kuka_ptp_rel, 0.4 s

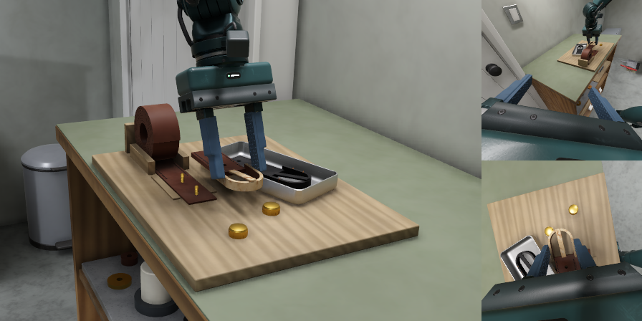R joints -37 134 19 108 -78 74 -42, 416 -405 65, -6 -38 -92, -99 17 0, 46. L joints 19 40 17 144 -88 80 -27, 352 161 217, 49 -80 -33, -85 -36 -38, 110. Torso joints 345. Base. Camera -15 -941 329, 59 73 -35, 78 -62 4

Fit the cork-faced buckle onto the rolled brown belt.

R: PTP_REL {A1 1.77, A2 -1.02, A3 -1.38, A4 3.72, A5 -1.23, A6 -0.36, A7 2.31}
R: GRIP(35.3)
